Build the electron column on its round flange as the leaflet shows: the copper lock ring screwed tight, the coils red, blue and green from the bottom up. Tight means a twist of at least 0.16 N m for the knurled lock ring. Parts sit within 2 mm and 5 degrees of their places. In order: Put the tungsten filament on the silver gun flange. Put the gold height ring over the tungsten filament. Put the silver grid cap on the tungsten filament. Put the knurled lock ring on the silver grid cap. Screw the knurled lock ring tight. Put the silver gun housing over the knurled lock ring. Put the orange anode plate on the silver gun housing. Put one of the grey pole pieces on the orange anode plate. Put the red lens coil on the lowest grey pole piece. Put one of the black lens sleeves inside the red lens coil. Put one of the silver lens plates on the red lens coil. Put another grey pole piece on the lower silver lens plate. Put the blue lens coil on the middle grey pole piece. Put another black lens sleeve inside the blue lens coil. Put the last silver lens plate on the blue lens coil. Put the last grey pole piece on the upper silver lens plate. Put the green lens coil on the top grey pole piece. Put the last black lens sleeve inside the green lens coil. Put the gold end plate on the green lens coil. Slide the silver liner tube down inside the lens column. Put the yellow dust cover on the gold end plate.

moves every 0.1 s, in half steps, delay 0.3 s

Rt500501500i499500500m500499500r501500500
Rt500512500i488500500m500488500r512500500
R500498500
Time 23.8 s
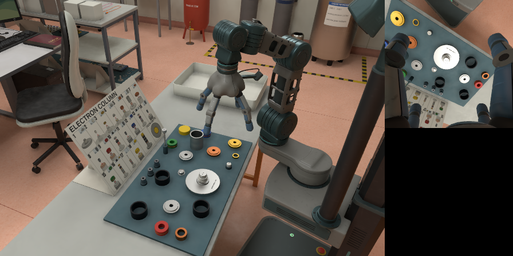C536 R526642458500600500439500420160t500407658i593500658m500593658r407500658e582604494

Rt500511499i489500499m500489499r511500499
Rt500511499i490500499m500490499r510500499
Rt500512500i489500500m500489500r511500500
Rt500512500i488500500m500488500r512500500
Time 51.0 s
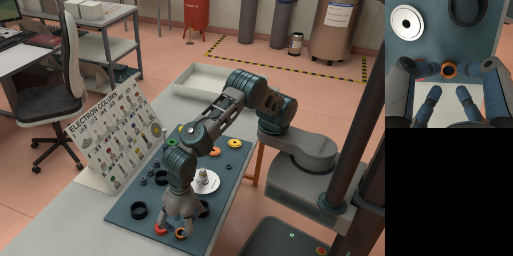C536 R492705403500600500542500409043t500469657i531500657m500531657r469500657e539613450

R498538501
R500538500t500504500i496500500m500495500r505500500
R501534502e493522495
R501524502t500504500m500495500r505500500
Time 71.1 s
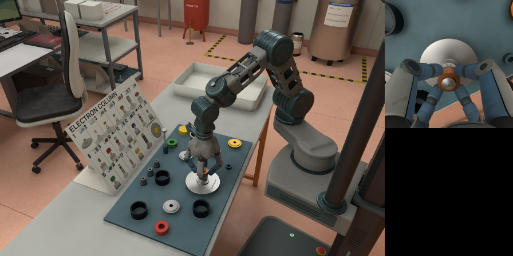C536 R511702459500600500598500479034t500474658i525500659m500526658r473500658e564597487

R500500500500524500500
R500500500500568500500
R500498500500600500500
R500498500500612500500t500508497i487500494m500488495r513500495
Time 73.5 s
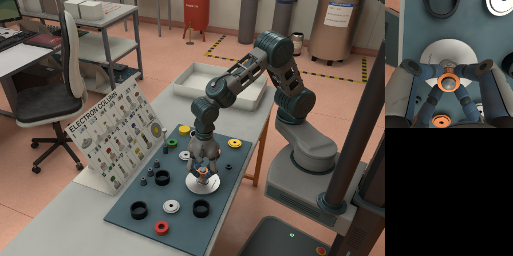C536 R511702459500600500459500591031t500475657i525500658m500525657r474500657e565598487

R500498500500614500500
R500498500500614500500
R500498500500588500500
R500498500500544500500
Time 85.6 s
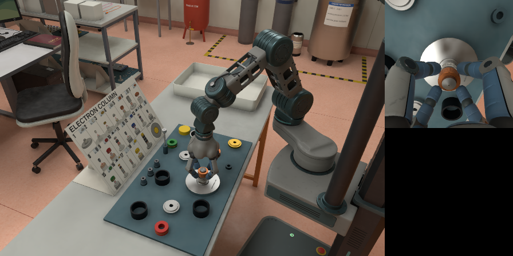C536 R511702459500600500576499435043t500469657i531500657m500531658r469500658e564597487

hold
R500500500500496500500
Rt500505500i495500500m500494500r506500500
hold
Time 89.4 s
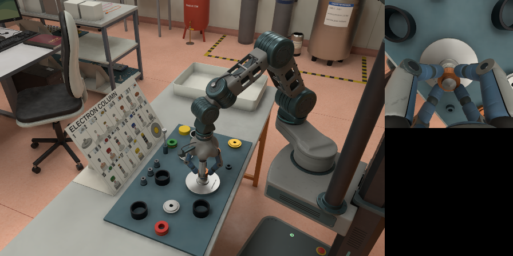C536 R511703459500600500524500597031t500475657i525500657m500525657r475500658e565599487

R500496500498564501500
R500498500500542500500
R500498500500520500500
hold
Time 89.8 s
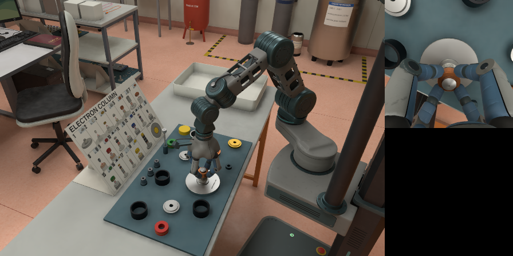C536 R511702459500600500565500576031t500475657i525500657m500525657r475500658e565598487

hold
Rt500510496i484500493m500483493r517500492
Rt500503499i495500498m500494498r506500498
Rt500499500i501500500m500501500r499500500
Rt500497500i503500500m500503500r497500500
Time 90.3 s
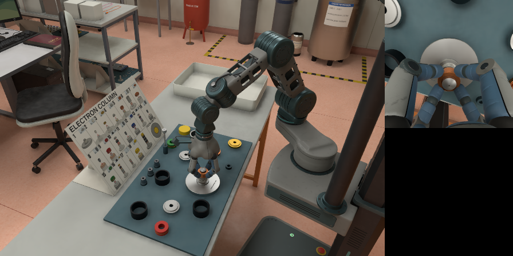C536 R511702459500600500570500571032t500475657i526500657m500526658r475500658e565598487

Rt500495500i505500500m500505500r495500500
Rt500485500i515500500m500515499r484500499
Rt500487500i513500500m500513499r486500499
Rt500492500i508500500r491500499
Ri503500500m500503500
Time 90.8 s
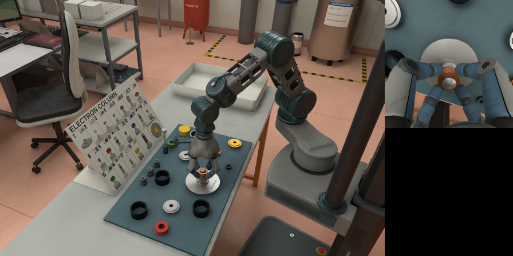C536 R511702459500600500571500570041t500470657i530500657m500530658r470500658e565598487

hold
R500498500
R500490500
R500480500500494500500
R500468500500464500500
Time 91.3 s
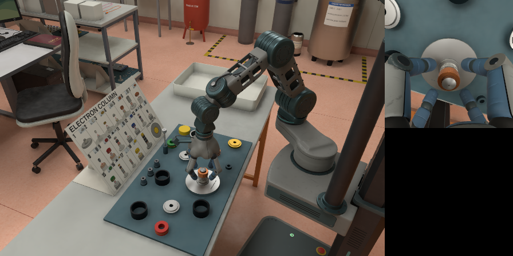C536 R511702459500600500571500570063t500459657i541500657m500541657r459500657e565598487

R499462503500432500500
R499464507500416500500
R499472512500414500500
R497480524500414500500
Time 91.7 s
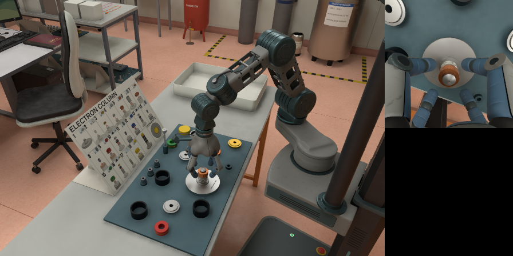C536 R511697459500600499559500581063t500459657i541500657m500541657r459500657e567596488

R496486540502412499500
R495490556500412500500e514504522
R495492565500414500500
R495494570501414502500
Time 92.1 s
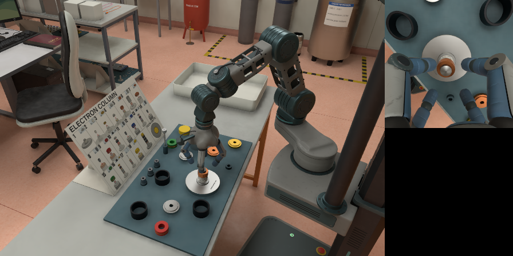C536 R510692462500600499500501600063t500459657i541500657m500541657r459500657e569595491

R493494571501412502500
R492496572500412500500
R494496573502414499500
R493500573502414499500
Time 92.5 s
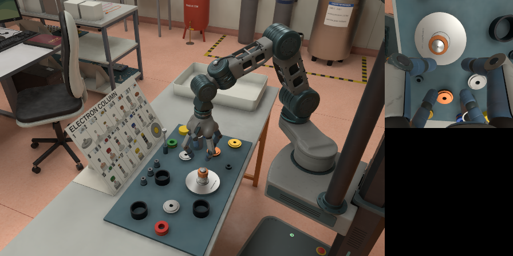C536 R509690476500600500441500581063t500459657i541500657m500541657r459500657e572595496

R494500571500412500500
R494502573500412500500
R493502571501412502500
R493504569503414501500
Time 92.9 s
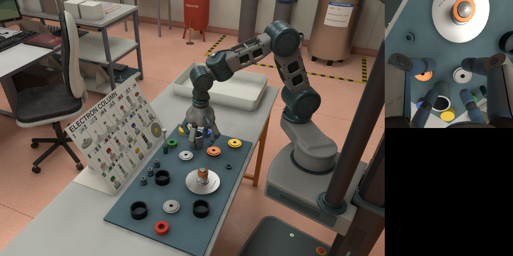C536 R508690491500600500405500531063t500459657i541500657m500541657r459500657e573595502

R493508566503414501500
R493512557502412499500
R496512545500416500500
R498514528500430500500e495514512
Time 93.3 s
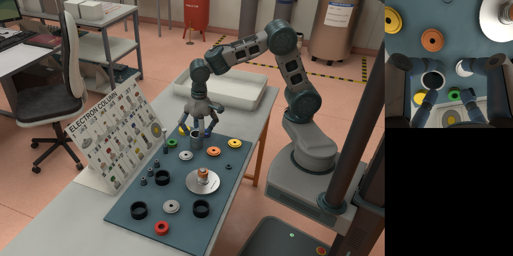C536 R507690506500600500405500469063t500459657i541500657m500541657r459500657e572596506

R498516514501450502500
R500510504501472502500
R500504500
hold
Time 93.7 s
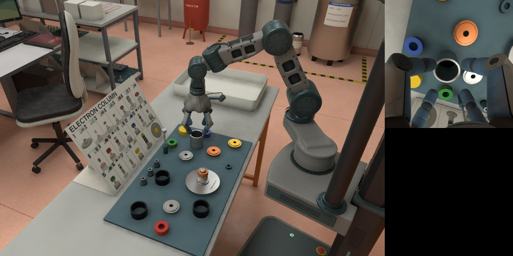C536 R506693514500600499436500424063t500459657i541500657m500541657r459500657e571598509

hold
hold
hold
R500502500
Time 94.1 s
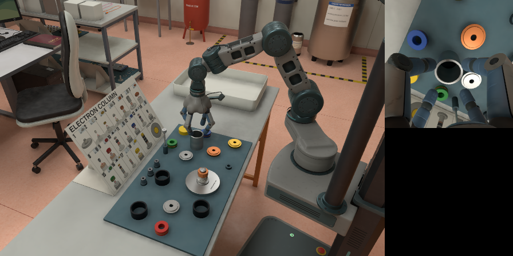C536 R506694514500600500442500419063t500459657i541500657m500541657r459500657e571598509

hold
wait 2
R500512500
R500526500502500499500
R500536500
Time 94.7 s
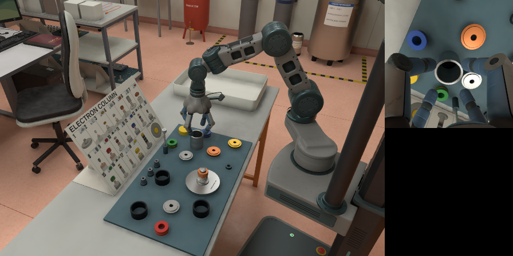C536 R506695514500600500442500419063t500459657i541500657m500541657r459500657e571598509

R500538500t500504500i495500500m500495500r504500500
R500532500
R500524500t500504500i495500500m500495500r504500500
Rt500504500i495500500m500499500r504500500
